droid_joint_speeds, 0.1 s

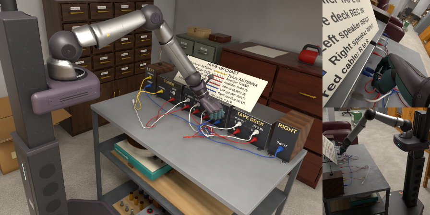R joints 15 74 -7 67 117 -28 -46, 659 -300 67, 28 0 -96, 0 -100 0, 0, tips 17 35 106, 19 56 108, 6 44 74, -10 41 66, -21 40 59. Torso joints 820. Base. Camera -349 -902 697, 64 62 -46, 72 -69 6

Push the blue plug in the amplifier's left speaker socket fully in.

[0.00, 0.00, 0.00, 0.00, 0.00, 0.00, 0.00, 1.00, 0.000, 0.014, 0.001, 0.002, -0.018, 0.001, 0.000, 0.000, 0.000, 0.000, 0.000, 0.000, 0.000, 0.000, 0.000, 0.000, 0.000, 0.000, 0.00]
